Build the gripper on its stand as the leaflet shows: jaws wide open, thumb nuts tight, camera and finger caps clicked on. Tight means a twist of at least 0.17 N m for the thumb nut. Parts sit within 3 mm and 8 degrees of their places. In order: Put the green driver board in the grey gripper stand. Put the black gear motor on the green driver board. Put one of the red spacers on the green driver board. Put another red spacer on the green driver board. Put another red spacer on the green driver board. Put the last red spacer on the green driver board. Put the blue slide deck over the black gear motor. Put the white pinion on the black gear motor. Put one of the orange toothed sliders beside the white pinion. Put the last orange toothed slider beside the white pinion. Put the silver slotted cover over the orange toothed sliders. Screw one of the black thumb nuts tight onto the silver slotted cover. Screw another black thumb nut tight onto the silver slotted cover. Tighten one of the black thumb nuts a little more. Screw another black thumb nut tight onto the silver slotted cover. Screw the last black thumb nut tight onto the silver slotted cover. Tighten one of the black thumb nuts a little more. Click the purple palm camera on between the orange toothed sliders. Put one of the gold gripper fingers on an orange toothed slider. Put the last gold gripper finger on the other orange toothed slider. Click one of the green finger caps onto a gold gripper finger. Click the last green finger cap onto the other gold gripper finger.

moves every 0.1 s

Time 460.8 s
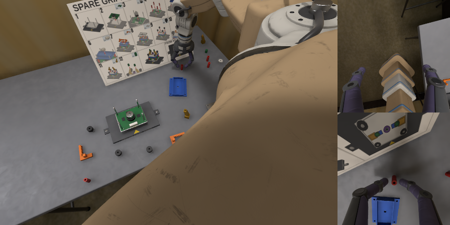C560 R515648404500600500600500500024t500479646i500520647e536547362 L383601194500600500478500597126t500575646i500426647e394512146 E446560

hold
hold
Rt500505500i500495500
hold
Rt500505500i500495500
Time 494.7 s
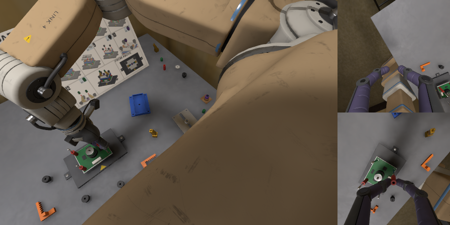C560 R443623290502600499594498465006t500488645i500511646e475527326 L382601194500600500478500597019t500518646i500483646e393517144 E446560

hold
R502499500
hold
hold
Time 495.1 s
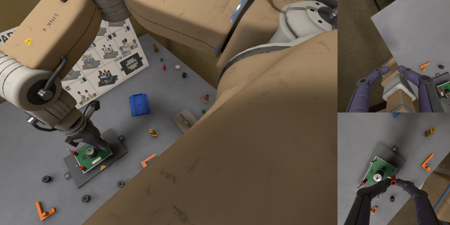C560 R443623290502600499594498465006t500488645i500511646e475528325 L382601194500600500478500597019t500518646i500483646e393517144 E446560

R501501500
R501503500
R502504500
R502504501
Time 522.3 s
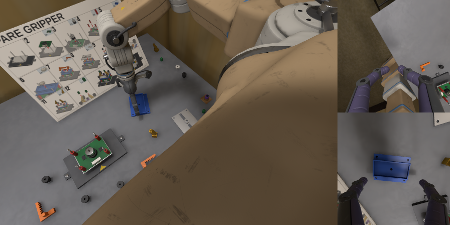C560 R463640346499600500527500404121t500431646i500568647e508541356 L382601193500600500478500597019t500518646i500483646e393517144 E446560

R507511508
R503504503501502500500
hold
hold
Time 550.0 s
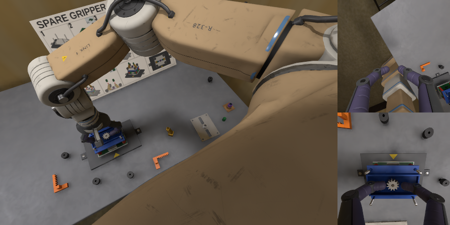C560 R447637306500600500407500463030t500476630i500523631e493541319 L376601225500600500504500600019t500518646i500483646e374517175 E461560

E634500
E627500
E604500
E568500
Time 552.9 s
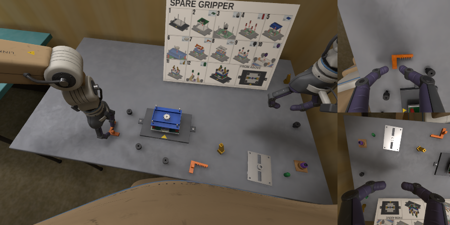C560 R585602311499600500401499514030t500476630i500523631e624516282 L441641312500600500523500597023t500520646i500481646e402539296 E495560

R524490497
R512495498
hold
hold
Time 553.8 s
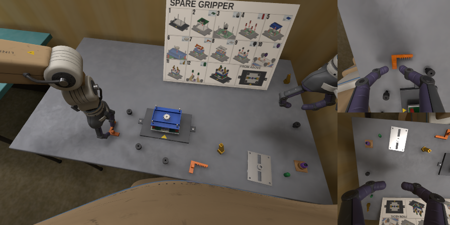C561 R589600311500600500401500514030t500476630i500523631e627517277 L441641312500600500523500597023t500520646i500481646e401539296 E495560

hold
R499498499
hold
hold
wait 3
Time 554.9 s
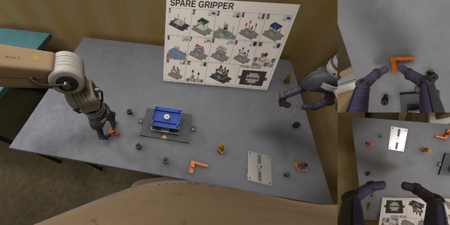C561 R589600311500600500401500514030t500476630i500523631e627517277 L441645313500600500522500598023t500520646i500481646e402541296 E495560

L500509499
L500506499
L500502499
hold
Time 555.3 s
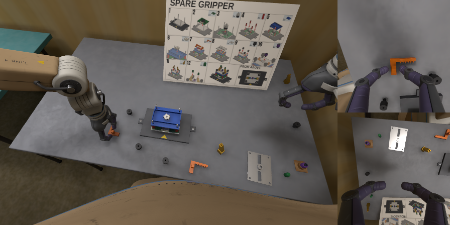C561 R589600311500600500401500514030t500476630i500523631e627517277 L441648313500600500522500598023t500520646i500481646e402544296 E495560

hold
Lt500495500i500504500
L499499499
Lt500495500i500504500
Lt500495500i500505500
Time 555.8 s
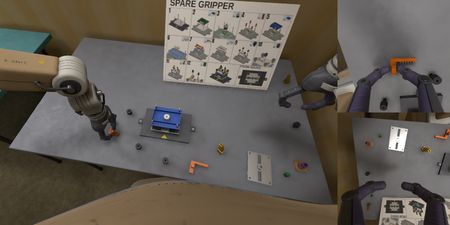C561 R589600311500600500401500514030t500476630i500523631e627517277 L441648313500600501522500598015t500515646i500484646e402544296 E495560

Lt500495500
Lt500495500i500505500
Lt500495500i500505500
Lt500492496i500513494
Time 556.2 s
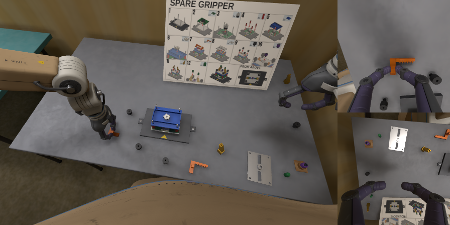C561 R589600311500600500401500514030t500476630i500523631e627517277 L441648313500600501522499598007t500511647i500488647e402544296 E495560

Lt500483491i500526486
Lt500476485i500535477
hold
Lt500476486i500535478
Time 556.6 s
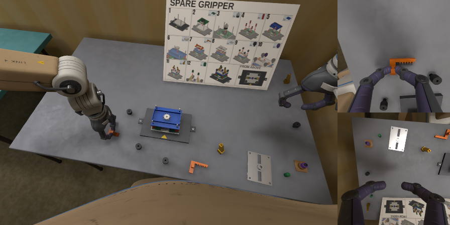C561 R589600311500600500401500514030t500476630i500523631e627517277 L441648313500600500522500598004t500509645i500489646e402544296 E495560

Lt500477487
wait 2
L501485499500507500500
L504471500500516500500
L512462503500526500500
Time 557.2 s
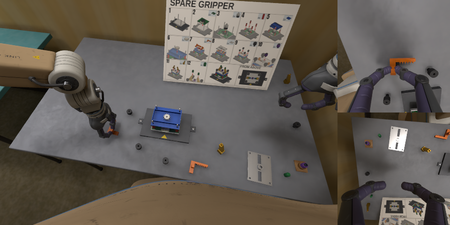C561 R589600311500600500401500514030t500476630i500523631e627517277 L442642313500600501532499595004t500509645i500489646e402539296 E495560

L521463504500533500500
L529466506500536500500
L535469508499537500500e535474507
L539473509499537500500
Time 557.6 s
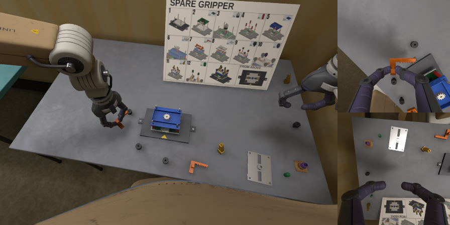C560 R589600311500600500401500514030t500476630i500523631e627516277 L454628316500600500574500568003t500509645i500489646e412528299 E495560

L540478509500536500500
L543484510500537500500
L543490510500536499500
L544496510500535499500
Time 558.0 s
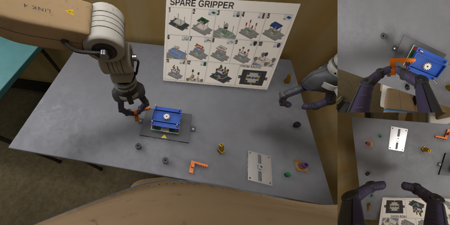C561 R589600311500600500401500514030t500476630i500523631e627516277 L471621320500600499598500522003t500509645i500489646e429522300 E495560

L540500509501533499500
L531505507501526499500
L519507504501516499500e523513497
L508505501e511511499
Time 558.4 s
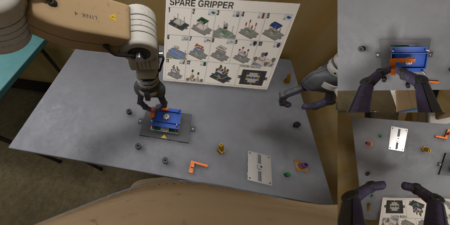C561 R589600311500600500401500514030t500476630i500523631e626516277 L484623324500600499599499485003t500509645i500489646e443525298 E495560

L502502499501502500500e505505500
Le502502500
L499499499
hold
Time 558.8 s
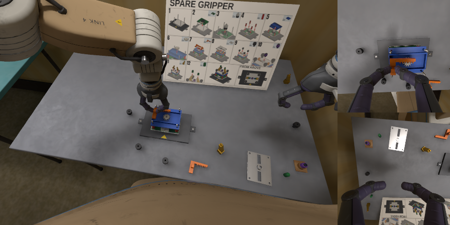C561 R589601311500600500401500514030t500476630i500523631e626517277 L485625324500600500599500483003t500509645i500489646e445526298 E495560

hold
hold
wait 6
L500503499501501502500
L501506500503501505500
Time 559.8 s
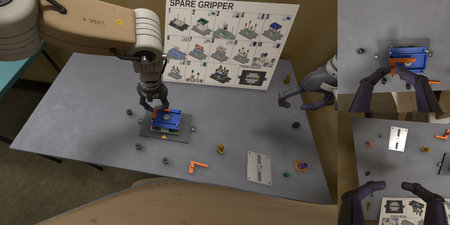C561 R589601311500600500401500514030t500476630i500523631e626516277 L485625324499600500598501483003t500509645i500489646e445527298 E495560

L501505500
hold
hold
hold
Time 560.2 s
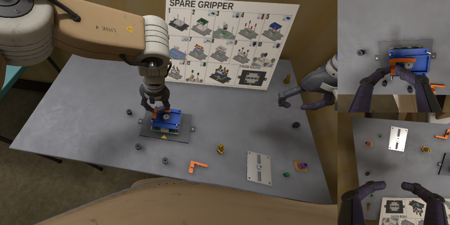C561 R589601311500600500401500514030t500476630i500523631e626516277 L486627324496600503598505482003t500509645i500489646e448528297 E495560

hold
L499499498e501504500
L499501498e500508501
L499503499e501510499
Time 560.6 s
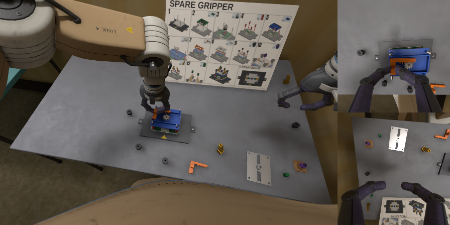C561 R589601311500600500401500514030t500476630i500523631e626517278 L486628324496600503598505482003t500509645i500489646e448530297 E495560

L499505499e502510500
L499504498e502509501
L499504498
L499505498
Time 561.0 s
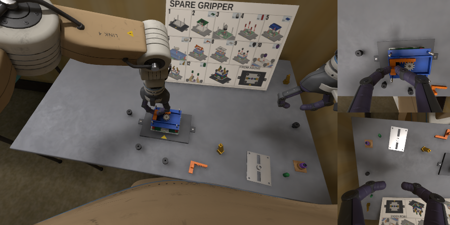C561 R589601311500600500401500514030t500476630i500523631e626517278 L486630324496600503598504482003t500509645i500489646e448533298 E495560

L499503499
L499500499
hold
hold
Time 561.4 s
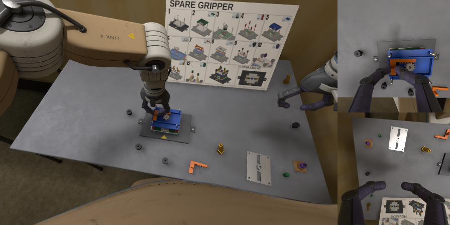C561 R589601311500600500401500514030t500476630i500523631e626517278 L486631324496600503598505482003t500509645i500489646e448534298 E495560

Lt500483491i500528484
Lt500494497i500510496
Lt500501500i500499500
Lt500503500i500497500
Lt500504500i500496500
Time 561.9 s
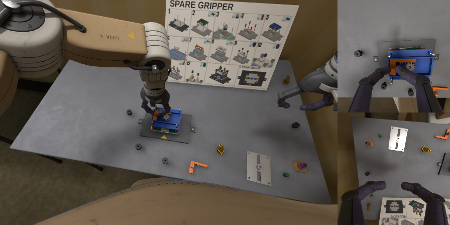C561 R589601311500600500401500514030t500476630i500523631e626517278 L486631325496600503598504482008t500511646i500487646e448534298 E495560

hold
Lt500503500i500499500
Lt500502500i500499500
Lt500502500
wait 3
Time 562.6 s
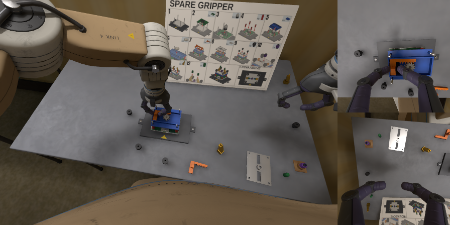C561 R589601311500600500401500514030t500476630i500523631e626517278 L486631324496600503598505482016t500516646i500484646e448534298 E495560

L497484498500498500500
L492471496500495500500
L474471491500490500500
L456479485499486500500
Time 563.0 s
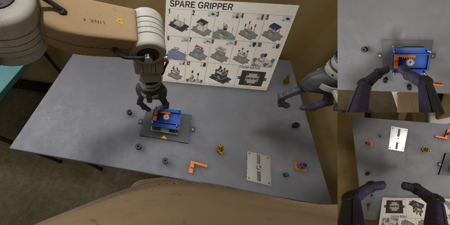C561 R589601311500600500401500514030t500476630i500523631e626517278 L481623323496600503599504489016t500517646i500484646e441527299 E495560

L446484483499484499500
L444485482499482499500
L444486481499482500500
L444487481499482500500
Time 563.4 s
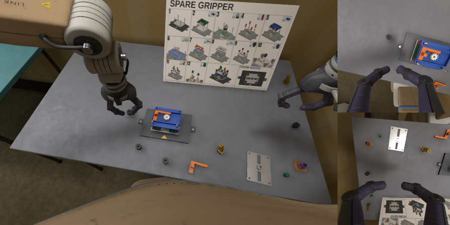C561 R589601311500600500401500514030t500476630i500523631e627517277 L460617316497600502599503514016t500517646i500484646e417523299 E495560

L444487481499483500500e448486484
L443487481499482500500e449481478
L444487481499482499500e451485474
L443486481499482499500
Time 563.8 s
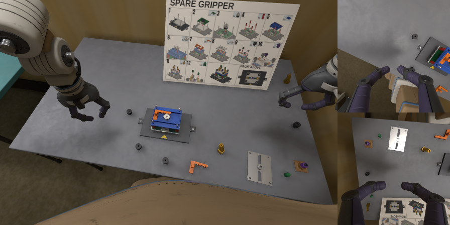C561 R589600311500600500401500514030t500476630i500523631e627517277 L437611309498600501593502538016t500517646i500484646e395516290 E495560

L443486481499482499500
L443487481499482500500
L444487481499483500500
L445486481499483500500
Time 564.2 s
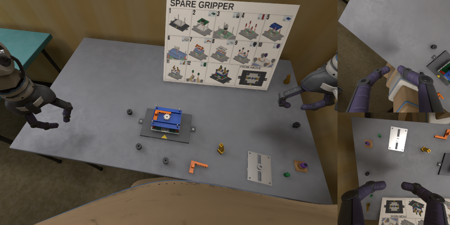C560 R589601311500600500401500514030t500476630i500523631e627517277 L415606302500600500580500560016t500517646i500484646e374515274 E495560

L447487482500483500500e468502455
L453489484500485500500e479497461
L463491487500488500500
L475493491499492501500
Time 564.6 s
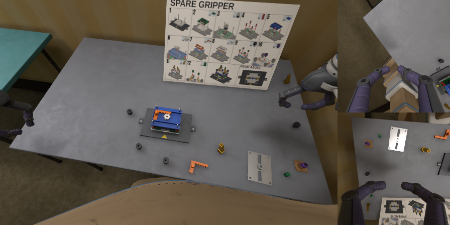C560 R589600311500600500401500514030t500476630i500523631e627517278 L395601296501600500566499575016t500517646i500484646e363516256 E495560

L487496495499496501500
hold
hold
hold
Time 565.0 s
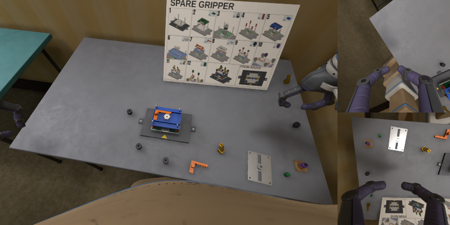C560 R589600311500600500401500514030t500476630i500523631e627517278 L392601295500600500563500578016t500517646i500484646e362516254 E495560

hold
hold
B499504500
B497514500
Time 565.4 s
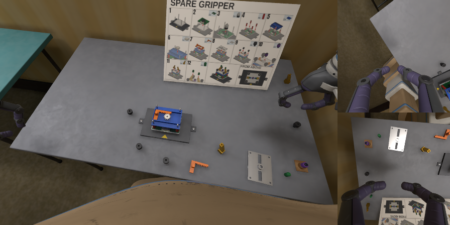C561 R589601311500600500401500514030t500476630i500523631e627517278 L392600294500600499563500578016t500517646i500484646e362516254 E495560

B494528501
B491541501
B490549501
B490549501
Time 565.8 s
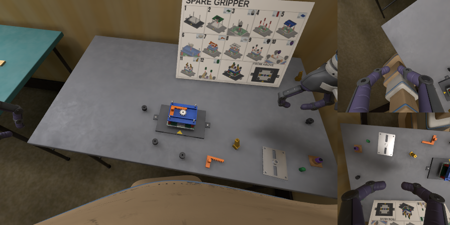C560 R589600311501600500401501514030t500476630i500523631e630516279 L392601294500600500563500578016t500517646i500484646e365517254 E495560

B490544502
B492535501
B496521501
hold
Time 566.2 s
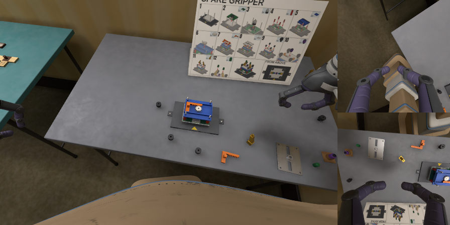C560 R590600311501600500401501514030t500476630i500523631e629517278 L393601295501600500563500578016t500517646i500484646e364516255 E495560

hold
hold
hold
hold
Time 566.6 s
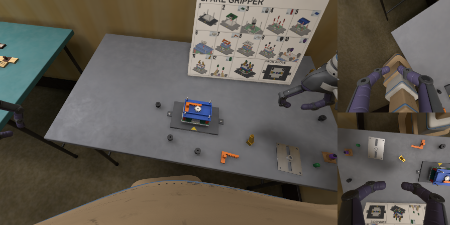C560 R589600311500600500401500514030t500476630i500523631e627517278 L392600295500600500563500578016t500517646i500484646e362516254 E495560

hold
hold
hold
Rt500498502i500502502
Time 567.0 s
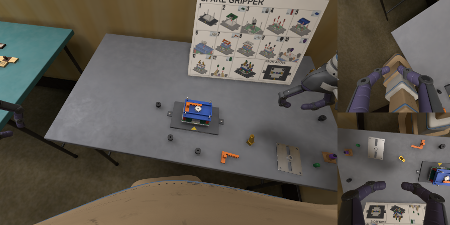C560 R589600311500600500401500514031t500476630i500523631e627517278 L392601295500600500563500578016t500517646i500484646e362516254 E495560

Rt500489510i500513510
Rt500470517i500531516
Rt500460513i500539513
Rt500468506i500533506
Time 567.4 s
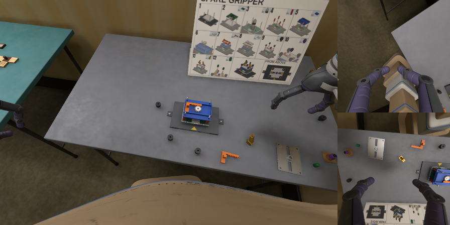C560 R589600311500600500401500514102t500440648i500558648e627517278 L392601295500600500563500578016t500517646i500484646e362516254 E495560

Rt500479499i500522499
hold
hold
Ri500502500
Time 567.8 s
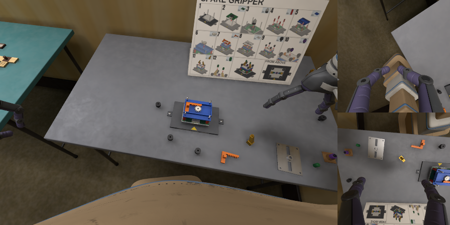C560 R589600311500600500401500514126t500426646i500573646e627517278 L392601295500600500563500578016t500517646i500484646e362516254 E495560

R497502497500492500500t500512500i500488500
R490508493500478500500t500513500
R485513490500468500500t500511499i500489499
R483514490500464500500t500507499i500490499
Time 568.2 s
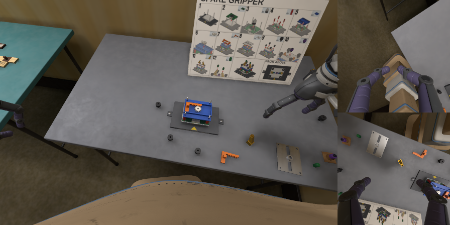C560 R585605308501600500402501482104t500440646i500560647e626517280 L392601295500600500563500578016t500517646i500484646e362516254 E495560

R484515490500464500500t500505500i500488500
R484515489500464501500t500505500i500487500e491502512
R484514489500464501500t500506500i500487500
R484514489500464501500t500507500i500488500
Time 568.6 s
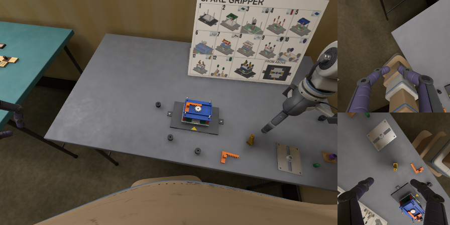C560 R578611305501600500424500435081t500447646i500544646e622518285 L392601295500600500563500578016t500517646i500484646e362516254 E495560

R484515489500464501500t500508500i500488500
R484515489500463500500t500508500i500488500
R484514490500463500500t500508500i500488500
R484514490500464501500t500508500i500488500e486505515
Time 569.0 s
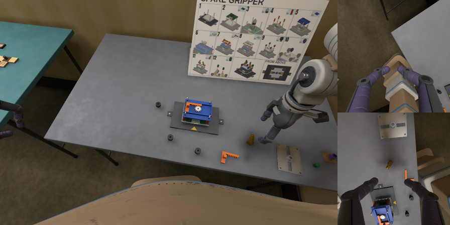C560 R571618301501600499467500405057t500457646i500530647e617522291 L392601295500600500563500578016t500517646i500484646e362516254 E495560

R484515489500463501500t500511500i500488500
R484515489501463500500t500512500i500495500
R484515489500464500500t500512500i500495500
R484515489500464501500t500512500i500497500
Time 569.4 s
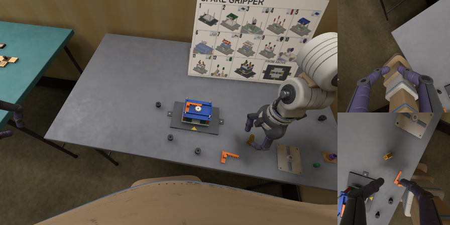C560 R565624297501600500519499402033t500472646i500522647e610525298 L392600295500600500563500578016t500517646i500484646e362516254 E495560

R484515490500464501500t500501500
R484514490500463501500t500506498i500488496e479511514
R484514490500464500500t500502499i500497499
R484515489500463500500t500509498i500491497
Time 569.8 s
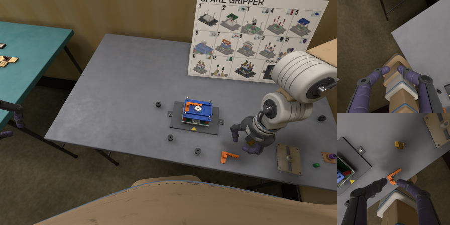C560 R558631293501600499566499425020t500478645i500514645e601530304 L392601295500600500563500578016t500517646i500484646e362516254 E495560

R484515489500464500500t500502501i500505502
R485515490500464501500t500500501i500501501
R487516491500468501500t500499501i500506502
R491517493501476501500i500504501
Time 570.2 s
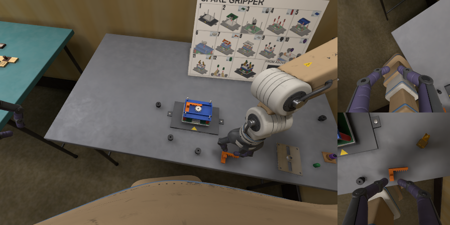C560 R552638289500600499593499464021t500480646i500517646e593538308 L392601295500600500563500578016t500517646i500484646e362516254 E495560

R496513496501485500500
hold
R501500499
R501499499500500501500
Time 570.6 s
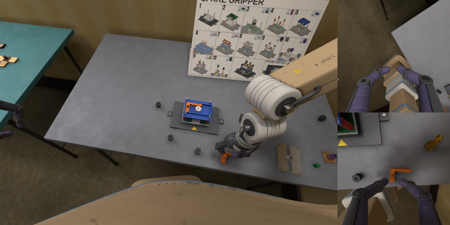C560 R551641289501600500596499473023t500480646i500519646e590541309 L392601295500600500563500578016t500517646i500484646e362516254 E495560

hold
hold
hold
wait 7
R500505499
